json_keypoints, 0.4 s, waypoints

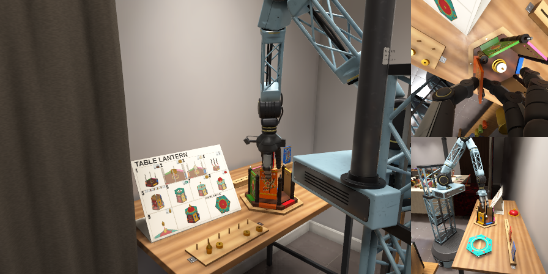R 489 141 968, 7 -6 -100, 81 -58 9, 0, tips 0 -12 175, 30 95 177, 0 11 177, -30 95 176. Base. Camera -551 699 1377, 94 -26 -21, -27 -96 -2
{"arm": {"points": [480.7, 147.7, 1088.0, 480.5, 146.8, 967.6, 496.7, 135.2, 969.3], "thumb": [0.0, -11.8, 175.3], "index": [30.3, 94.8, 176.7], "middle": [0.0, 11.0, 177.2], "ring": [-30.3, 95.2, 176.3]}, "base": [0.0, 0.0, 0.000]}

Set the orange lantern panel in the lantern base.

{"arm": {"points": [480.2, 147.6, 1074.5, 480.2, 147.4, 954.0, 496.7, 135.6, 955.8], "thumb": [0.0, -2.6, 171.1], "index": [30.3, 94.7, 176.7], "middle": [0.0, -2.7, 171.1], "ring": [-30.3, 94.8, 176.5]}, "base": [0.1, 0.0, 0.000]}
